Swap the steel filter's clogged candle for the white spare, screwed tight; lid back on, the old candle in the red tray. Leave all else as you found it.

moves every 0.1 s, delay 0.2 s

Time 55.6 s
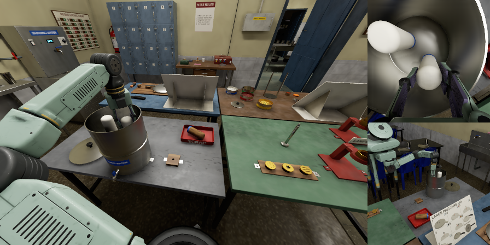C537 R436585361500600500587500549048e421552276

R501501500500554500500
R501501500500555500500
R501501500500555500500e500498499
R501501500500554500500
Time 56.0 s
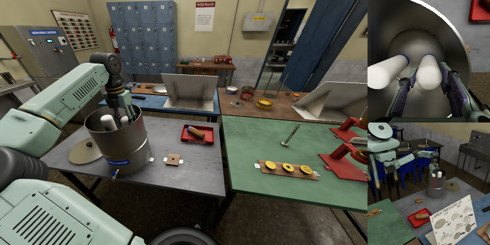C537 R436585361500600500596500472048e421551275

R501501500500555500500
R501501500500555500500e500500500
R501501500500555500500e501495498
R501501500500554500500
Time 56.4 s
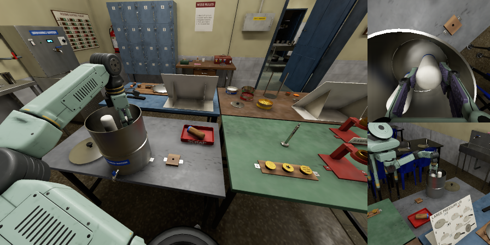C537 R436585361500600500548500412048e421553276

R501501500500555500500e499504501
R501501500500554500500e501497499
R501501500500555500500
R500501499500555500500
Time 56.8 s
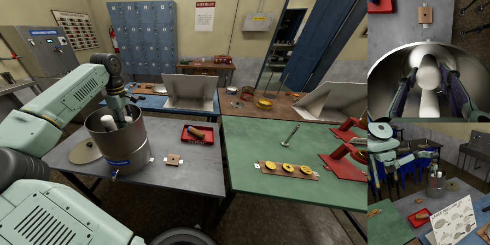C537 R436585361500600500473500404048e421552276

R500501499500551500500e500498498
R500501500500533500500
R500501500500512500500e501494498
hold
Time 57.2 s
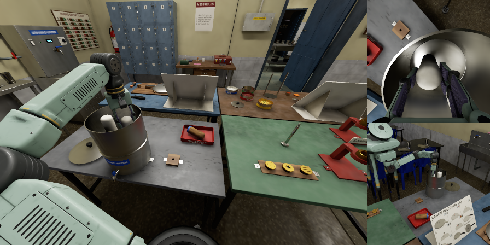C537 R436585361500600500415500447048e421552276

R500501500500500500500
R500501500500500500511
R500501500500499500500
R500501500500497500500
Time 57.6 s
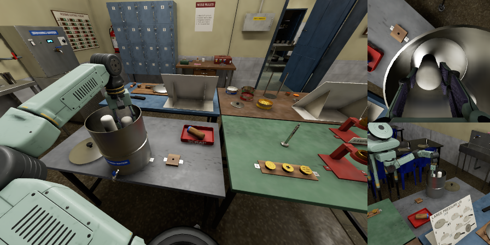C537 R436586361500600500413500451048e422551275

R500500499500491500500
R500499500500482500500
R500499500500466500500
R500499500500451500500
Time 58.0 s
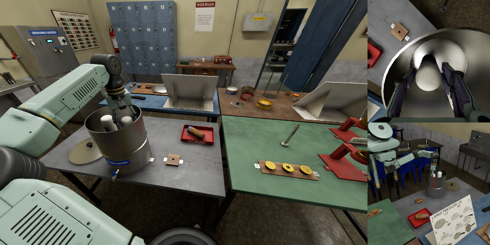C537 R436586360500600500417500444059e422550275

R500500500500443500500
R500500500500442500500
R500500500500443500500
R500500500500442500500
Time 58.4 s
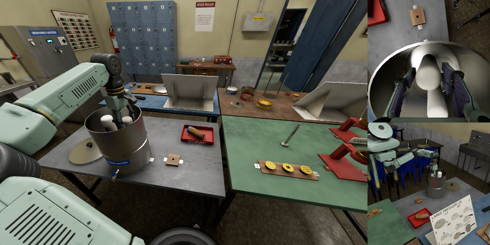C537 R436586361500600500473500404059e423547274

R500500500500441500500e502495498
R500500500500442500500
R500500500500443500500e499502500
R500499500500442500500
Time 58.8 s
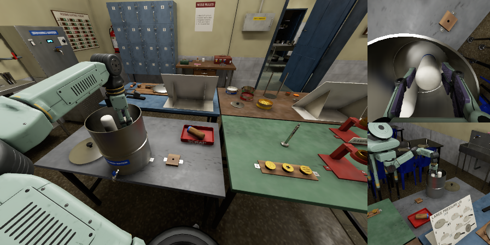C537 R436586361500600500553500415059e424542273

R500500500500442500500e499502500
R500500500500441500500e500501501
R500500500500443500500e500500500
R500500500500443500500e500501500
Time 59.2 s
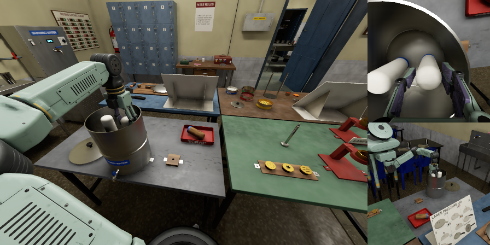C537 R436586361500600500598500482059e424542273

R500500499500442500500
R500501500500442500500e499503501
R500499500500442500500
R500500500500442500500e499502502
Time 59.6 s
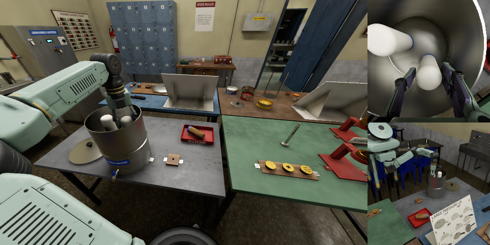C537 R436585360500600500580500560059e425541272

R499500500499443500500e499502501
R500500500500442500500e500500501
R500500500500442500500e500501500
R500500500500446500480
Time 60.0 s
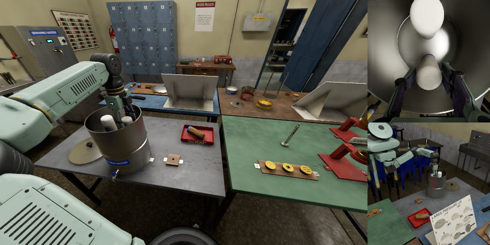C537 R436586361500600500509500600059e424542273

R500500500500463500500
R500500500500483500500
R500500500500496500500
R500500500500505500500
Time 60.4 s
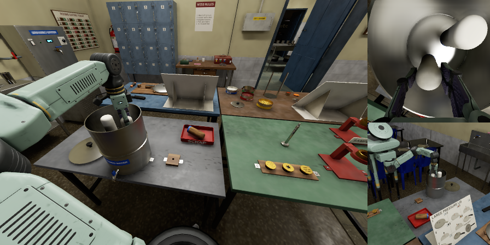C537 R436585360500600500448500585050e425541272

R500500500500524500500
R500500500500543500500
R500500500500553500500
R500500500500556500500
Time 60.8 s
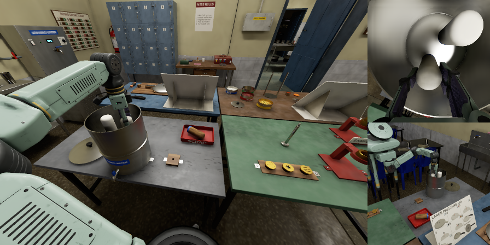C537 R436585361500600500466500594048e425541272

R500500500500556500500e494516506
R500500500500555500500
R500500500500555500500
R500500500499555500500
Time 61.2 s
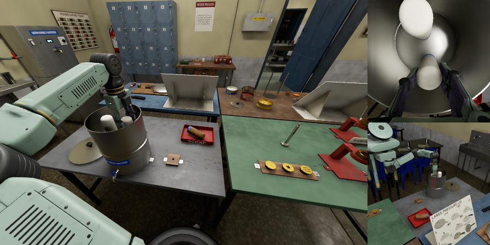C537 R436586360500600500543500590048e422547274

R500500500499555500500
R500500500500554500500e501498501
R500500500500555500500
R500500500500556500500
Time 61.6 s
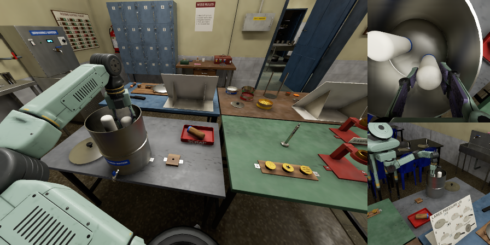C537 R436586361500600500594500533048e421552275

R501500500500556500500e501498500
R501500500500556500500
R500500500500555500500
R500500500500556500500e500500500
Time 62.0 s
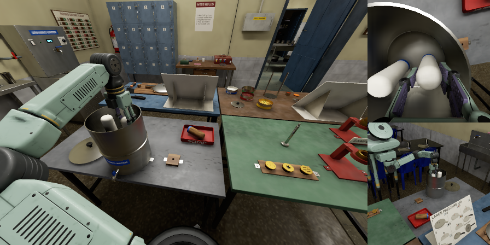C537 R436585361500600500590500456048e421552275

R500500500500556500500e501494498
R501500500500555500500
R501500499500554500500e499504501
R500500499500556500500e501497500
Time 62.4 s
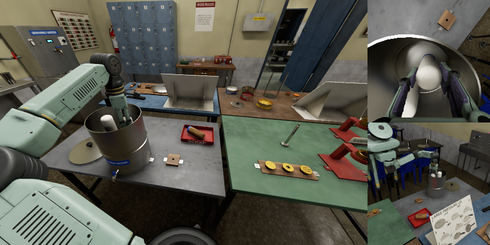C537 R436586361500600500531500405048e421551275

R500500499500556500500
R500500499500555500500e499502500
R500500499500554500500e500498498
R500499499500552500500
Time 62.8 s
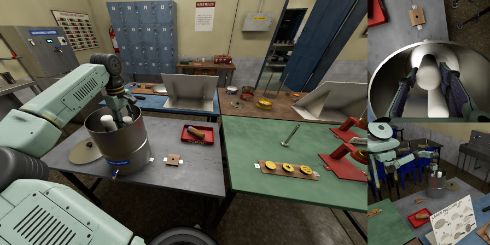C537 R436586361500600500454500411048e421552276

R500499499500534500500
hold
R500499499500502500500
hold
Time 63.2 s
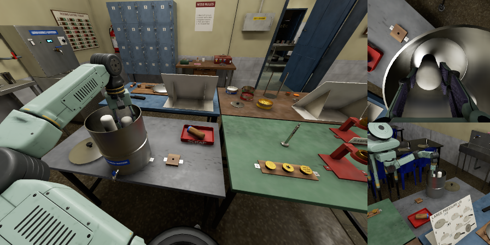C537 R436586360500600500412500452048e421552276

R500499499500500500511
R500499499500499500500
R500500500500496500500
R500501501500490500500
R500501501500482500500
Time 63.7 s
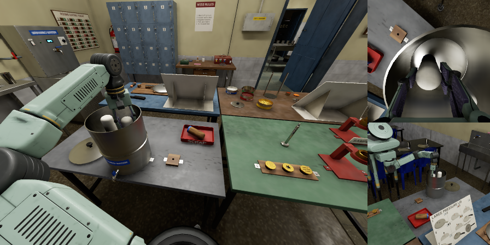C537 R436586360500600500412500453054e421552276

R500500500500466500500e502491495
R500500499500451500500
R500500500500443500500
R500500500500442500500
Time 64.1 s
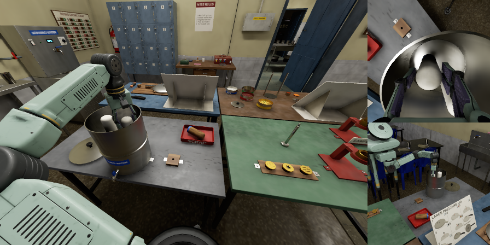C537 R436586361500600500428500431059e422551275

R500500500500442500500
R500500500500441500500
R500500500500443500500
R500500500500442500500e502495498
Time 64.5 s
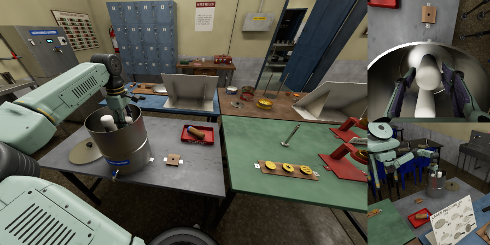C537 R436586360500600500503500400059e423545274

R500500500501442500500
R500500500500441500500e499502500
R500499500500442500500
R500500500500443500500e499502501
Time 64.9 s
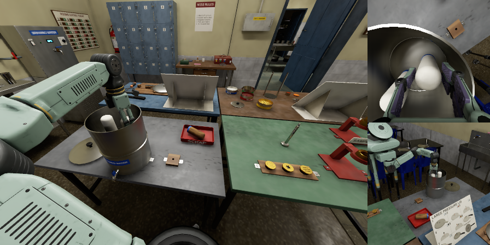C537 R436586361500600500575500434059e425542272

R500500500500443501500e499502500
R500500500500443500500e500500500
R500500500500443500500e500501500
R499500499500441500500
